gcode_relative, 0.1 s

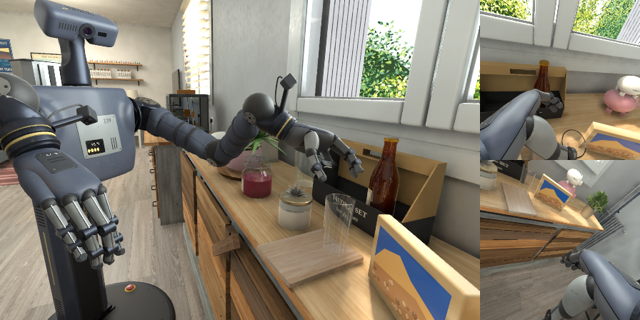R 450 -282 942, 0 0 -100, 100 0 0, 96, tips 15 -12 123, 21 106 124, 4 106 125, -13 107 122, -28 104 102. L 767 42 1000, 57 -48 -67, -66 -75 -2, 75, tips 15 -2 125, 24 -92 126, 6 -92 126, -10 -40 66, -21 -39 60. Camera 786 -482 1150, -40 88 -25, 91 42 1

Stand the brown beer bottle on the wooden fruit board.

T2 G91 G1 X3.3 Y10.0 Z0.6 A-0.3 B-1.1 C3.5 S75.0
